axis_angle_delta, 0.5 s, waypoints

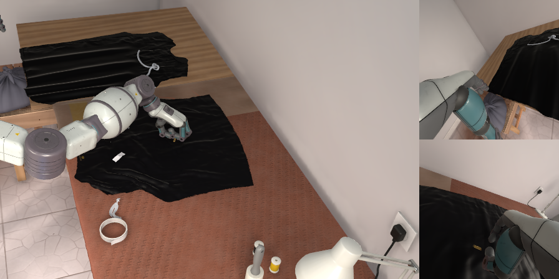R 602 -911 27, 2 -4 -100, 3 -100 4, 4, tips 24 40 134, 27 76 136, 9 54 93. L 720 -90 213, 0 0 -100, -100 0 0, 119, tips 22 14 152, 30 -130 154, 6 -130 154. Camera -786 -1382 1289, 74 18 -65, 29 -95 7

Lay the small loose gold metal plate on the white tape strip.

right position: 2.3 0.4 -2.5; rotation: 0.09 -0.08 -0.99 0.3; gripper: 0.4; thumb: 0.0 0.0 -0.1; index: 0.0 0.0 0.0; middle: -0.1 0.0 0.0
left position: 0.0 0.0 0.0
